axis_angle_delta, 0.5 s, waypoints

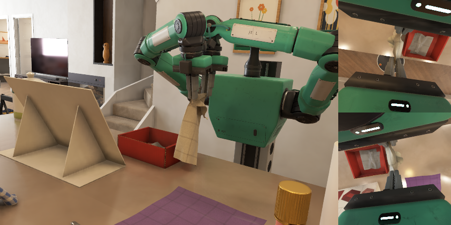R 575 -3 1170, -21 0 -98, 1 100 -1, 3. L 489 -1 1171, 5 1 -100, -2 -100 -1, 9. Base. Camera 1329 427 1286, -81 -55 -20, -57 82 6

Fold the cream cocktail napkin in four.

right position: 0.0 0.0 0.0; rotation: 0.62 0.69 0.37 0.5; gripper: 0.0
left position: 0.0 0.0 0.0; rotation: -0.90 0.26 0.36 0.9; gripper: 0.4
base: 0.0 0.0 0.0
